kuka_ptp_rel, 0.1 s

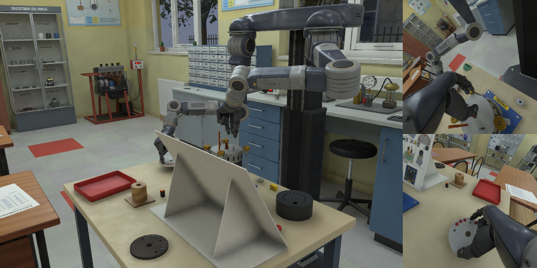R joints -7 10 35 84 34 -76 -35, 473 -225 866, -7 38 -92, 98 18 0, 54, tips 15 1 125, 16 93 126, 7 45 63, -10 43 56, -22 41 51. L joints 43 74 -96 101 104 -66 -59, 365 56 1021, 1 1 -100, 35 94 1, 32, tips 15 -23 124, 23 -71 125, 7 -71 125, -10 -40 66, -22 -39 60. Torso joints 699. Base. Camera 1138 953 1360, -55 -79 -28, -81 58 -3

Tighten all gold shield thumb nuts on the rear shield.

R: GRIP(38.6)
L: PTP_REL {A1 -0.31, A2 0.28, A3 -1.08, A4 2.36, A5 -5.08, A6 4.02, A7 9.95}
L: GRIP(32.9)
